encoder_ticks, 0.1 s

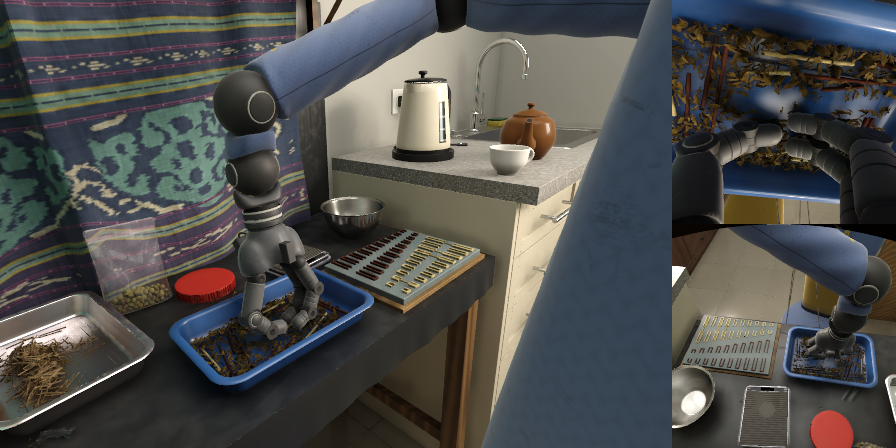R joints 102 5 -112 107 -68 14 -98, 568 130 10, -16 -6 -99, 34 -94 0, 4, tips 0 -14 159, 15 13 160, -15 12 160. Torso joints 567. Base. Camera 49 311 385, 83 -45 -34, -49 -87 -4
3203,2100,775,3271,1269,2209,929,4,0,-14,159,15,13,160,-15,12,160,567,0,0,2048

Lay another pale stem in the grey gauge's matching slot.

3202,2096,774,3258,1270,2215,920,4,0,-14,159,15,14,161,-15,12,160,567,0,0,2048
